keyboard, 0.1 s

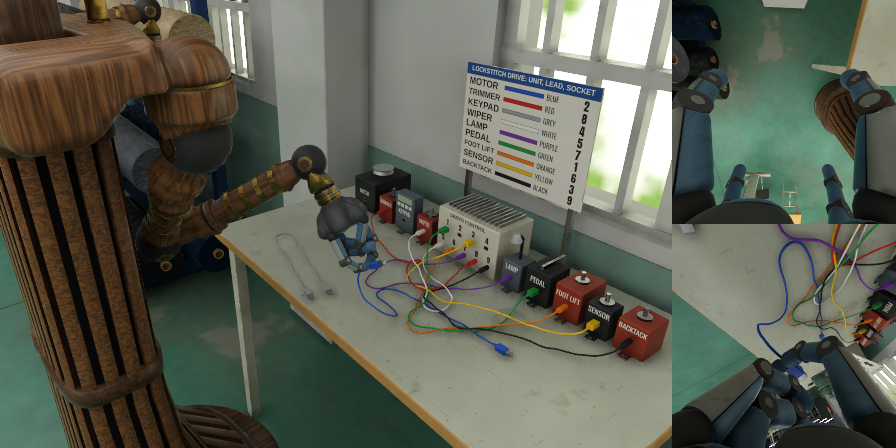R 65 696 1145, 48 82 -31, 69 -58 -43, 0, tips 0 33 125, 9 -1 163, -1 -29 69, -9 -1 163. L -582 478 1860, 0 100 0, 99 0 -14, 195, tips 0 110 179, 110 0 179, 0 -110 179, -110 0 179. Base. Camera 1640, -1 45 89, 100 2 0

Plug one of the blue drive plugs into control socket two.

R> d14 r1 w16 q5 j1
